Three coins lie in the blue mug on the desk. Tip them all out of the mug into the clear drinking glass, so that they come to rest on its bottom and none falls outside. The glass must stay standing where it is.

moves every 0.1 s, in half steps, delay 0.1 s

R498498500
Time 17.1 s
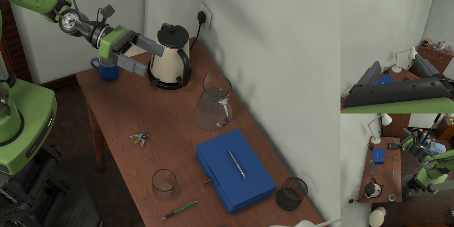C555 R509714435589507455459473413094e411673457

R501504521500496500500
R508514558498488500500
R511524587498484501500
R510530599498482501500
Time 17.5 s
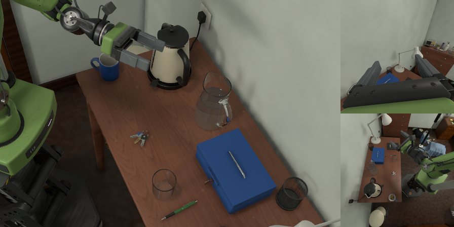C555 R511716443592507460464472411094e412675460

R507538601499480504500
R504544598499480504500
R499550595501482504500
R495554594500482506500
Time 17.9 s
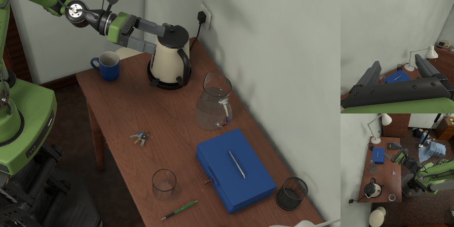C555 R513725465596509474477470407094e413680470

R491558593502482509500
R486560587502482509500
R481564584503482511500
R478568579503484511500
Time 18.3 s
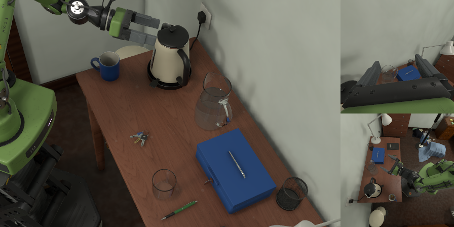C555 R511739486598515486491470405094e413687480

R475572576503486511500
R471576575503486513500e507532531
R466576570505486514500e514530524
R463578563506488516500e511530523
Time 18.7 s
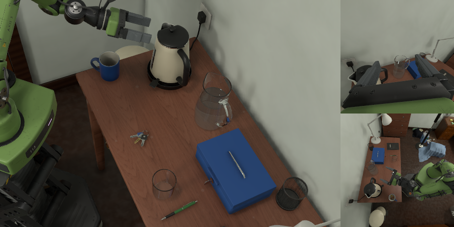C555 R505755503597525497504473404094e414694488

R460580560506488516500e508532525
R455580557506488516500e504534526
R450582551506490518500e504534524
R447582546505492520500e507536522
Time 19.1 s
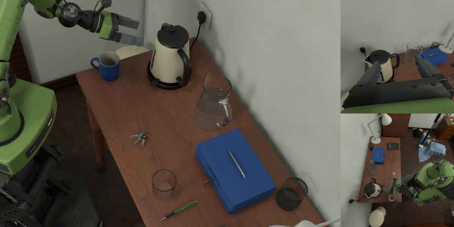C555 R497773516593536507516478404094e415702493

R446584542505494520500e507536522
R443584537505494520500e507538520
R440584534507494520500e503540521
R437584529507496522500e503540519
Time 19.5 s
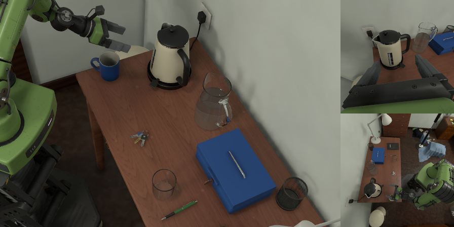C555 R485792526586549513523485404094e417709498

R433582526507498522500e506540518
R432584522507500522500e506544518
R433578520505500522500e502542517
R439570513505500520500e505538514
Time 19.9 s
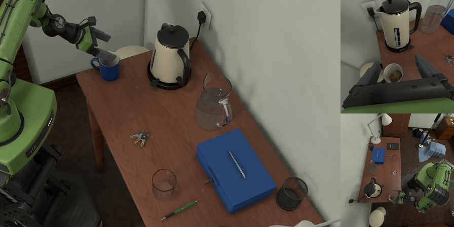C555 R471811532577562516525494403094e417718503

R450554510504500517500e506532510
R464540505503502513500
R477522500
R490508499501500502500
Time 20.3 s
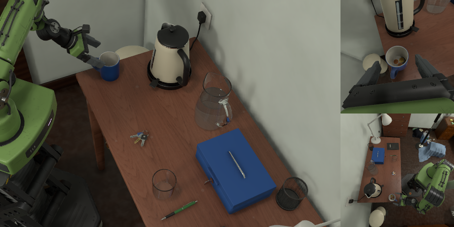C555 R462822534570569517525499403094e418725505

hold
R500496498
hold
R504514499
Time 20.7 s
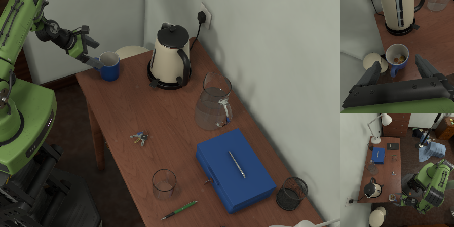C555 R460823534569570518525500403094e417726505

R510542502
R517558504
R521558505
R523550506
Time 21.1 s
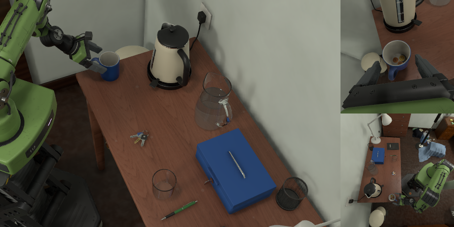C555 R462831535569570517524500403094e418733507

R524540504
R524532504
R519526505
R514514503
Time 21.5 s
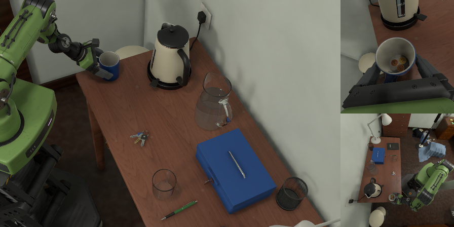C555 R468842537569570517524500403094e421743507

hold
R499498498
hold
hold
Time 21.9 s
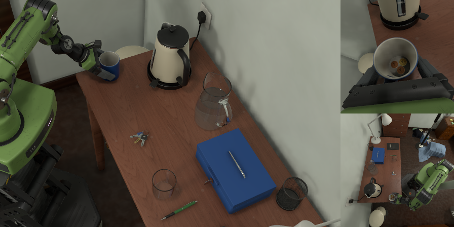C555 R470843537569570518525500403094e421745507

hold
hold
R499496498
hold
R499496498
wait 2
R499498498500500500460
R499498498500500500460
R499498498500500500460
hold
R500496498500500500460
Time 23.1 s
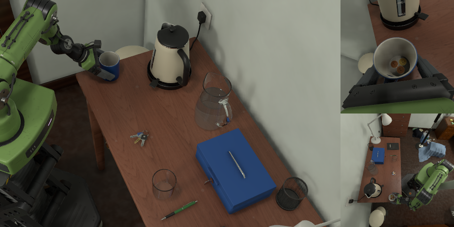C555 R469843537569570518525500403088e421745507

R500496498500500500490
R500490498500500500490
R501464494500500500490
R507434487500502500500
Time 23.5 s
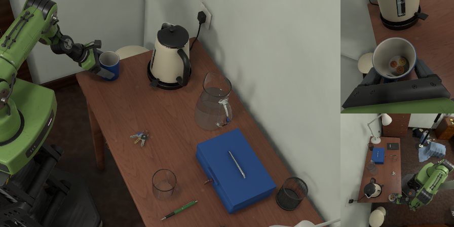C555 R470843537569570518525500403079e422745507

R518414470502508500500
R527408451504516501500
R537414437506524500500e531428469
R543428426510532501500
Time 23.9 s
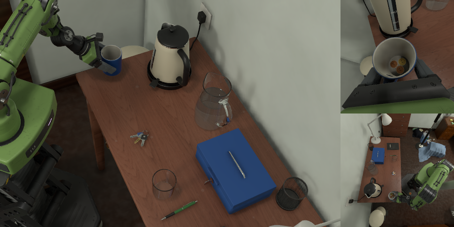C555 R473827531569571515519501402079e425728503

R549442420514534502500
R551450414518532501500
R554458410523532500500
R554464409523530498500
